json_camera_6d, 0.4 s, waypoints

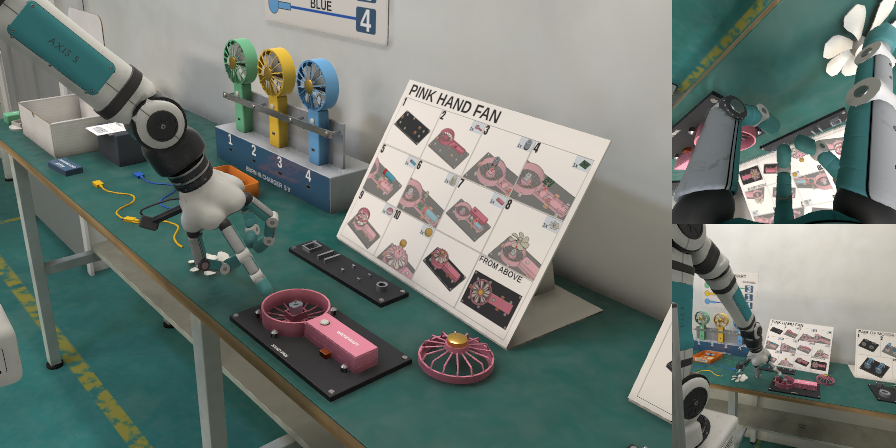R -130 47 1096, 43 73 54, 69 -64 32, 25, tips 0 -21 132, 110 -36 132, 12 16 133, -12 17 132, -109 -35 133. Base. Camera 545, 0 -92 -40
{"arm": {"position": [-0.130, 0.047, 1.096], "rotation": [-0.581, -0.235, 0.780, 0.694, -0.644, 0.323], "gripper": 0.025, "thumb": [0.000, -0.021, 0.132], "index": [0.110, -0.036, 0.132], "middle": [0.012, 0.016, 0.133], "ring": [-0.012, 0.017, 0.132], "little": [-0.109, -0.035, 0.133]}, "base": [0.000, 0.000, 0.000]}

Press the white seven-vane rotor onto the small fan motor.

{"arm": {"position": [-0.195, 0.034, 1.179], "rotation": [-0.604, -0.313, 0.733, 0.795, -0.300, 0.527], "gripper": 0.026, "thumb": [0.000, -0.022, 0.132], "index": [0.114, -0.036, 0.128], "middle": [0.012, 0.017, 0.133], "ring": [-0.012, 0.017, 0.133], "little": [-0.113, -0.036, 0.129]}, "base": [0.000, 0.000, 0.000]}
